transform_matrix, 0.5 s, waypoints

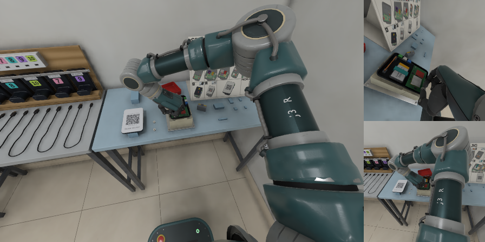R 513 -47 81, 1 1 -100, -12 -99 -1, 1, tips 18 34 107, 19 55 106, 7 45 63, -10 43 56, -22 42 51. Base. Camera 130 -16 497, 63 -11 -77, -18 -98 0
matrix: 0.992 -0.122 0.006 0.513 -0.122 -0.992 0.011 -0.047 0.005 -0.011 -1.000 0.081; gripper: 0.001; thumb: 0.018 0.034 0.107; index: 0.019 0.055 0.106; middle: 0.007 0.045 0.063; ring: -0.010 0.043 0.056; little: -0.022 0.042 0.051
base: 0.000 0.000 0.000

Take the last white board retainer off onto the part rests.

matrix: 0.894 0.449 0.010 0.570 0.449 -0.894 0.005 0.011 0.011 0.000 -1.000 0.088; gripper: 0.000; thumb: 0.018 0.040 0.103; index: 0.019 0.053 0.105; middle: 0.007 0.044 0.063; ring: -0.010 0.042 0.056; little: -0.021 0.041 0.051
